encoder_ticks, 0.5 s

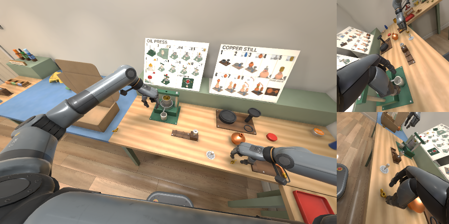R joints 45 111 -90 136 102 -11 -39, 358 -320 59, 1 0 -100, 60 80 0, 15, tips 17 24 124, 25 68 125, 6 44 75, -13 40 67. L joints 42 55 -36 100 95 -74 -44, 566 155 174, 0 0 -100, -9 100 0, 21, tips 17 -21 124, 26 -72 125, 6 -44 75, -13 -40 67. Torso joints 694. Base. Camera 127 9 645, 65 7 -76, 12 -99 0
2561,3306,1027,3593,3208,1925,1608,15,17,24,124,25,68,125,6,44,75,-13,40,67,2528,2674,1642,3191,3124,1205,1543,21,17,-21,124,26,-72,125,6,-44,75,-13,-40,67,694,0,0,2048

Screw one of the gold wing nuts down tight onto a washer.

2561,3306,1027,3592,3207,1925,1609,15,17,24,124,25,68,125,6,44,75,-13,40,67,2417,2774,1690,3159,3254,1092,1195,13,17,-25,123,25,-67,125,6,-44,75,-13,-40,67,694,0,0,2048
